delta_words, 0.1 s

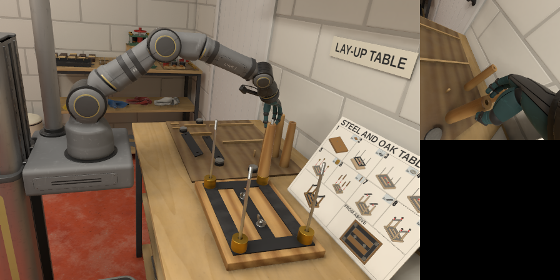R 251 383 1067, 4 100 0, 69 -3 72, 41, tips 13 13 104, 20 66 105, 5 66 105. Base. Camera 571, 4 40 92, 100 -9 0

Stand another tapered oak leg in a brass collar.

R down 18 near 1 open 1t500500500i500500500m500500500 B500500500
